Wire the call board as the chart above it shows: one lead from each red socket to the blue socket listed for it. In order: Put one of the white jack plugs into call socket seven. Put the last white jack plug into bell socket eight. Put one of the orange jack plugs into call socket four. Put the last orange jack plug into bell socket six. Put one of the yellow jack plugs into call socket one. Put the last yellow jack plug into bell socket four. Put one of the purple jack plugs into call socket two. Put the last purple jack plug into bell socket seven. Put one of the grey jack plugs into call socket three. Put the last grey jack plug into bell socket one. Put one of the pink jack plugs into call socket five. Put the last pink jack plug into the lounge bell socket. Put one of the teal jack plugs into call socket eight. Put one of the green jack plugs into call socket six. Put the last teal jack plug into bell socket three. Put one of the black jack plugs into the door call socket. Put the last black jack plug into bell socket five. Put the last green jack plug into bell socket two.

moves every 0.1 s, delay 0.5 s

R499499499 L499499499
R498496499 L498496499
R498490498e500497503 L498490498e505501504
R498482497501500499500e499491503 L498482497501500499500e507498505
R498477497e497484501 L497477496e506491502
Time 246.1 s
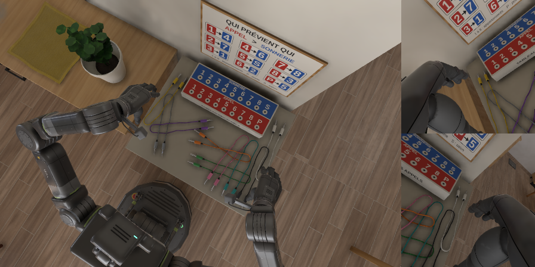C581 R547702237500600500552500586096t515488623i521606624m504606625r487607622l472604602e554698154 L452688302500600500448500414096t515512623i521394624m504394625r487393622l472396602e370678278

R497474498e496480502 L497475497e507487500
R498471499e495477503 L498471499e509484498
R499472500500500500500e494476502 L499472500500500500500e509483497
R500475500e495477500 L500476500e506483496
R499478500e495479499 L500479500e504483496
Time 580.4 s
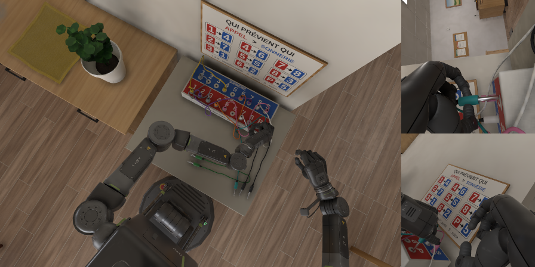C581 R588714264465560572473420554011t517529606i518565608m506543574r490541566l479539560e586673154 L564737300511541591404529499001t517464606i521443609m506455562r490456555l478458550e461704279

L485497511e488494509
L489497508
L492498504
L495499502
hold
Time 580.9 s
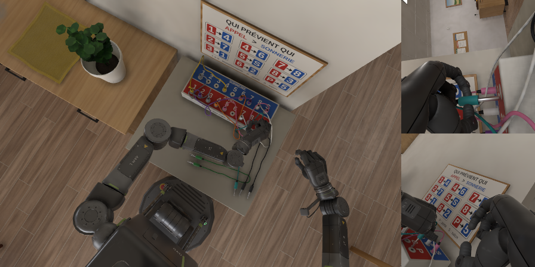C581 R588714264465560572473420554011t517529606i518565608m506543574r490541566l479539560e586673154 L559736303511541591404529499000t517464606i522443609m506455562r490456555l478458551e456704281

hold
hold
L499500500
L498501500
L496501500
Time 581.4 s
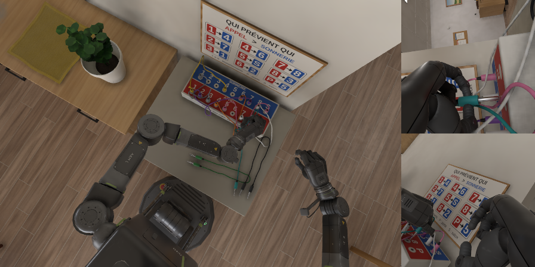C581 R588714264465560572473420554011t517529606i518565608m506543574r490541566l479539560e586673154 L555735307511541591404529499000t517464606i522443609m506455562r490456555l478458551e452703284

L495500500
L495500500
hold
L498502500
L498503500500500501500
L498502499500499506500
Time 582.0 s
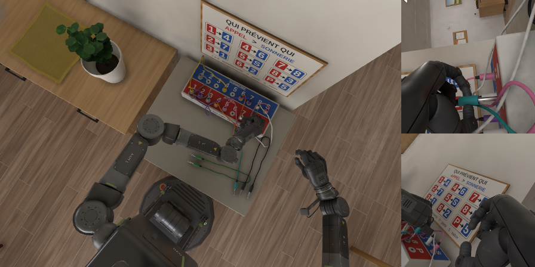C581 R588714264465560572473420554011t517529606i518565608m506543574r490541566l479539560e586673154 L554736307511541591404529499000t517464605i522443609m506455562r490456555l478458551e451703284

L498500498501499511500
L498500497501499513500
L497500496500498513500t502487493i500514491m500500501r500500501
L497499496500498513500t502484491i500516489
L497499497501498512500t502482489i502519487
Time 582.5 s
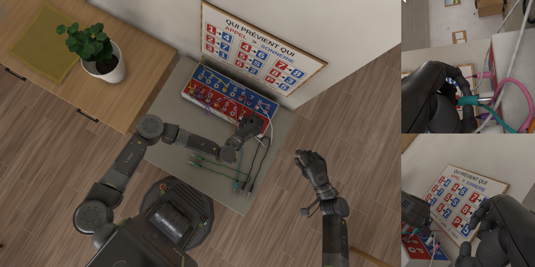C581 R588714264465560572473420554011t517529606i518565608m506543574r490541566l479539560e586673154 L553738307510541591404528498000t516464605i522443609m506455562r490456555l478458551e451704285

L498499498501499507500t501486493i503515491m500500499r499500500
hold
Lt501484491i503518489
L498498500499500500500t502481489i504520487m500500501
Lt502479487i504522485
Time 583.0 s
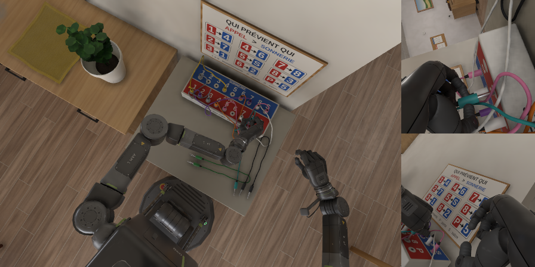C581 R588714264465560572473420554011t517529606i518565608m506543574r490541566l479539560e586673154 L552738306498541591400504496000t518464606i519442608m506455563r490457556l478458551e455700284

Lt502477484i505523482
L499499499t502476483i505524481
L499503499t502476484
L498506500
L498508500
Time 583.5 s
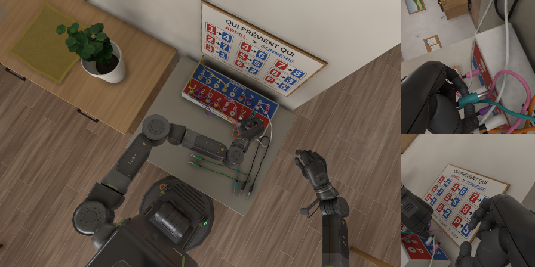C581 R588714264465560572473420554011t517529606i518565608m506543574r490541566l479539560e586673154 L552738305495541591400500495000t519464606i519442609m506455562r489457556l478458551e457698283

L498509500e502502498
L497511499
L497510500
L497508499
hold
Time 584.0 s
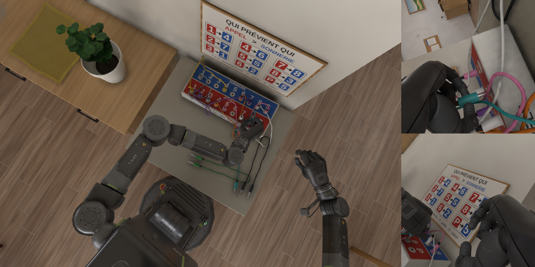C581 R588714264465560572473420554011t517529606i518565608m506543574r490541566l479539560e586673154 L552739305495541591400500495000t519463605i519442608m506455563r489457556l478458551e457699283

hold
hold
L497507499
L497508499
L497508499
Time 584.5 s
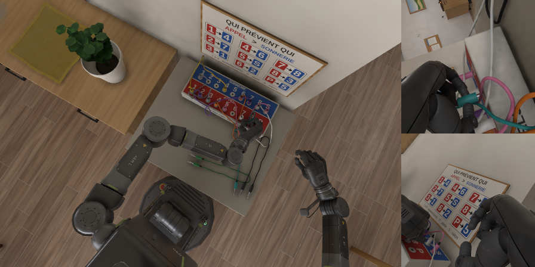C581 R588714264465560572473420554011t517529606i518565608m506543574r490541566l479539560e586673154 L552742305496541591400501495000t518463605i519442608m506455563r489457556l478458551e457700282

hold
L499502499
L500499498t503478485i505524482
L500498498t502484490i504518487m500501502r500501502l501501502
Lt500497499i501504495m500500506r501502506
Lt499507502i499494499m500502508r501504507l501502507
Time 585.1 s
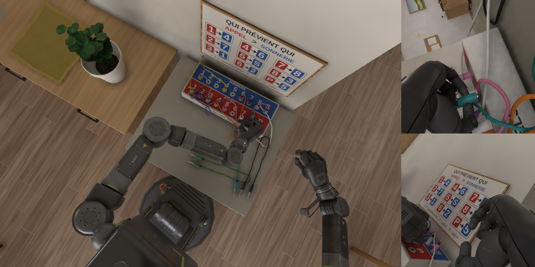C581 R588714264465560572473420554011t517529606i518565608m506543574r490541566l479539560e586673154 L552743305496541591400501495000t518463605i519442608m506455563r489457556l478458551e457701282

Lt499508502i499492499m500501506r500502507l500501504
Lt499508502i499493500m500500503
Lt500506500i499497500m500500502r500500502l500500502
Lm500500503r500500502
L498499500i500501500m500500503
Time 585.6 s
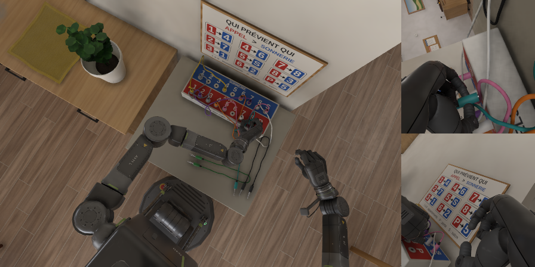C581 R588714264465560572473420554011t517529606i518565608m506543574r490541566l479539560e586673154 L552743305495541591400500495001t518465606i518441608m506456567r490459560l478459553e458701282

L499498496498500500500
L499498491496500500500t501500499l501501501
L497499488495500500500
L495501489494500499500t500498500
L493504494493500499500
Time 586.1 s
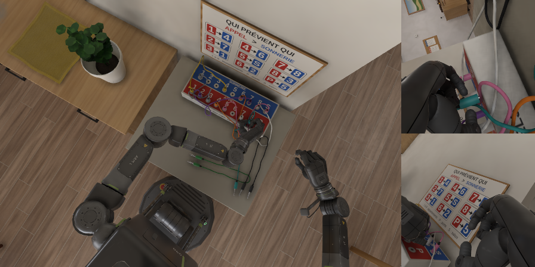C581 R588714264465560572473420554011t517529606i518565608m506543574r490541566l479539560e586673154 L553743305495541591400500495013t517473607i517434607m506457573r490460566l478460558e458701282

L493507497493500500500
L495507500t500499500
L496505501
L493503501
L489502501
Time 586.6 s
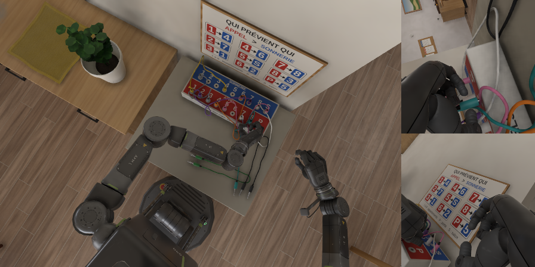C581 R588714264465560572473420554011t517529606i518565608m506543574r490541566l479539560e586673154 L552744300496548587400500495012t518473606i517435607m506457574r490460566l479461559e457701282

L487500501e491498506
L487499500t501500501e492497505
L491498500
L495498499
L499495499502500500500
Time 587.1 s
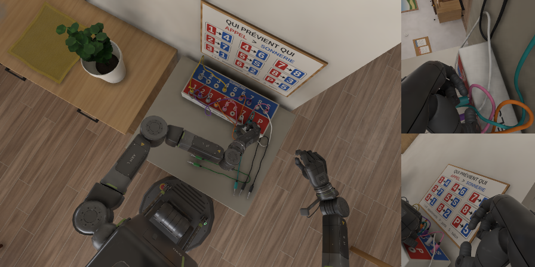C581 R588714264465560572473420554011t517529606i518565608m506543574r490541566l479539560e586673154 L549747300495553585400500495011t517471606i517435607m506457574r490460566l479461559e455702283

L503491499504500500500
L509490499505500500500
L514491500506500500500
L515493501507500500500
L513495502507500500500
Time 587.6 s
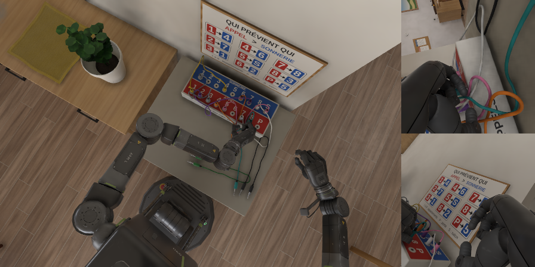C581 R588714264465560572473420554011t517529606i518565608m506543574r490541566l479539560e586673154 L545747300495552585400500495011t518471607i517435607m506457574r490460566l479461559e451702285

L508497501
hold
hold
hold
L499499505
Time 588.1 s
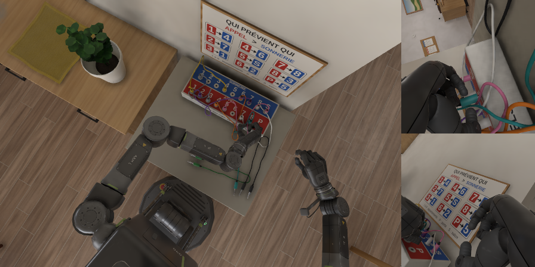C581 R588714264465560572473420554011t517529606i518565608m506543574r490541566l479539560e586673154 L551743300495543590400500495011t518471607i517435607m506457574r490460566l479461559e457701282

L499499510
L498499511
L498500509
L499499505
Lt499500499
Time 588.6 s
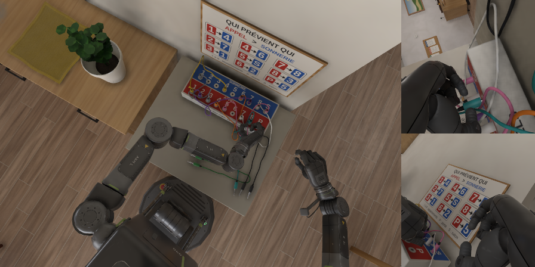C581 R588714264465560572473420554011t517529606i518565608m506543574r490541566l479539560e586673154 L553742300495541591400500495011t518471607i517435607m506457574r490460566l479461559e459701281

hold
Lt499497499i500502500
Lt500496500i501505500
hold
Lt500497500i500505500
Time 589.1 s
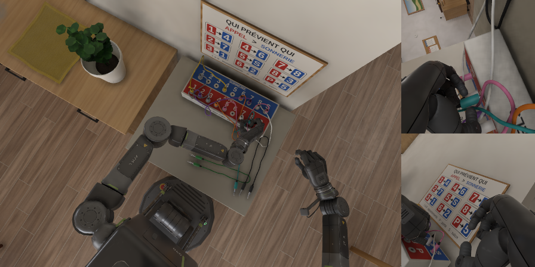C581 R588714264465560572473420554011t517529606i518565608m506543574r490541566l479539560e586673154 L553742305495541591400500495011t518471607i517435607m506457574r490460566l479461559e458701282

Lt500500501i500505500
Lt500503500i500505500
Lt500501500i500501500
Lt501490495i502509495m500500498r500499498l500500499
Lt502479489i504517488m500500497r500500497l500500497
Lt503474484i505522483m500500497r500500497
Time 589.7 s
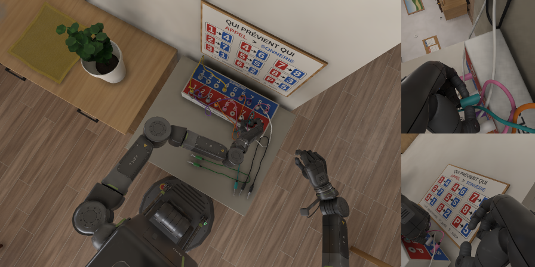C581 R588714264465560572473420554011t517529606i518565608m506543574r490541566l479539560e586673154 L553742305495541591400500495004t517467606i518440608m506457574r490460566l479461559e458701282

L498500500i505522484m500500497r500500497l501499497
L498503499i505521485m500500497r500500497
L498506499i505522485m500500497r500500497l501499498
L498509500500500500500m500500497r500500497l500500498
L498511500
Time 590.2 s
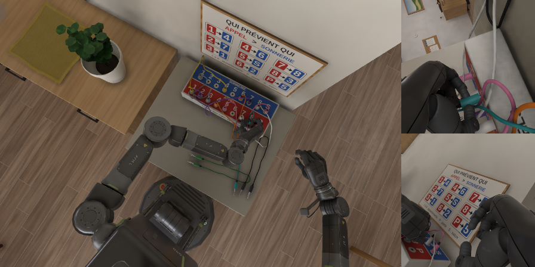C581 R588714264465560572473420554011t517529606i518565608m506543574r490541566l479539560e586673154 L553742305495541591400500495001t518466605i519443607m506457572r490460564l479461557e458701282

L497512500t504477485i505523484m500500497r500499497l500500498e502503498
L497511500
hold
L497510500m500499498r500499498l500499499
hold
